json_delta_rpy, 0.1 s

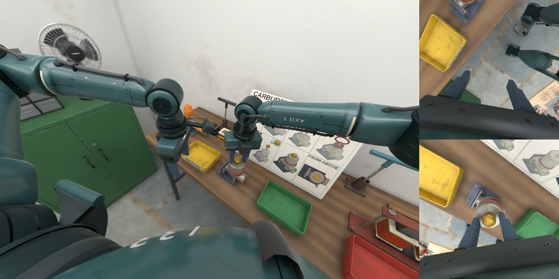R 454 40 121, 1 1 -100, 40 -91 0, 38. L 329 198 186, 0 -1 -100, -99 -15 0, 74. Base. Camera 108 28 524, 69 25 -68, 33 -94 0

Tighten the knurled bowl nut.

{"right": {"rotation": {"roll": 0.0, "pitch": 0.0, "yaw": 0.1}, "grip": 0.14}}
